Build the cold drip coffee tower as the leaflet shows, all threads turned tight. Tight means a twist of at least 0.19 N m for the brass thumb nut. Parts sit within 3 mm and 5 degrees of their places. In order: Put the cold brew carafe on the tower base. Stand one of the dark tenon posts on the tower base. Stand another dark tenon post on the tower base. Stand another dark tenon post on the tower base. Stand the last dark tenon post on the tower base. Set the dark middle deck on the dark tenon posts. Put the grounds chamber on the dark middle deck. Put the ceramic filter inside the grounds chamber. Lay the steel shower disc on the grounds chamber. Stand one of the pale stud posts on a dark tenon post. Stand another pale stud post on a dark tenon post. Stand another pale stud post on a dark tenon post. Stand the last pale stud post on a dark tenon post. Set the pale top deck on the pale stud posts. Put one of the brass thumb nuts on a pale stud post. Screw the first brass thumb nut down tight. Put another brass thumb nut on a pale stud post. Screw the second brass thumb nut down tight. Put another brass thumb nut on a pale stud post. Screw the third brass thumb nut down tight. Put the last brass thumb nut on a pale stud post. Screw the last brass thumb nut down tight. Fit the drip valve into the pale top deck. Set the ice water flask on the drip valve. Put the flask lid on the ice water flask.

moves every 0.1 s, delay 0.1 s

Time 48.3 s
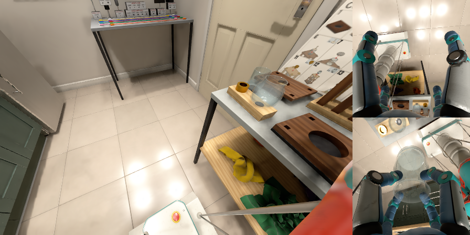C547 R557471308480598500430486430045t500472623i529500622m500530622r471500622e633442285 L402477245500600500409500542126t500573623i573500623m500427623r427500623e370434181 E472547

B500500490
B498500481
B496500470
R501499500 B494499462
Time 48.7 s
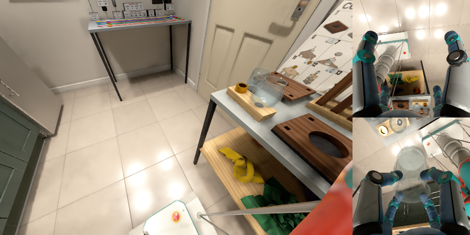C547 R557471308480598501430486430045t500472623i529500622m500530622r471500622e633442286 L402476245500600500409500542126t500573623i573500623m500427623r427500623e369434182 E472547

B493498455
R501498499 L501499500 B492497449
B491496440
B490496432
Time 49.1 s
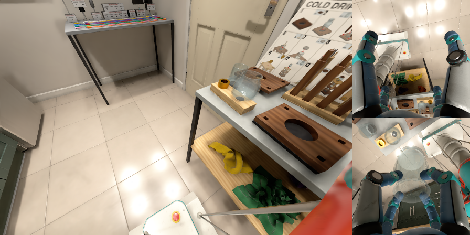C547 R558471308480598501430486430045t500472623i529500622m500530622r471500622e633442286 L402477245500600500409500542126t500573623i573500623m500427623r427500623e369434182 E472547

R501498498 B490494424
R501498499 B489493418
B488492411
L501498500 B488491404
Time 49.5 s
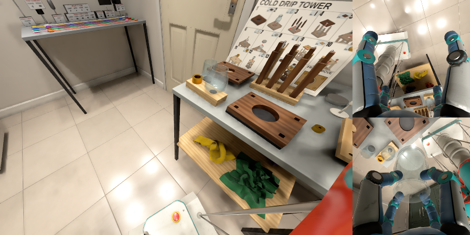C547 R558471308480598501430486430045t500472623i529500622m500530622r471500622e633443286 L402477245500600500409500542126t500573623i573500623m500427623r427500623e369434182 E472547

L500498499500501500500 B489489400
L500499501 B489487397
R501499500 B490486394
B491484393
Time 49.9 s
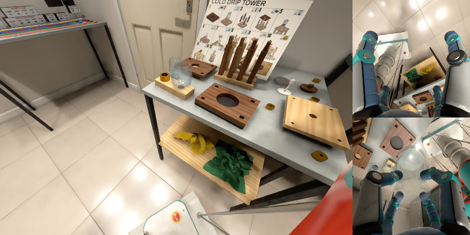C547 R558471308480598501430486430045t500472623i529500622m500530622r471500622e633443286 L402476246500600500409500542126t500573623i573500623m500427623r427500623e369434182 E472547

B492483396
B492481401
B491480402
B492478409
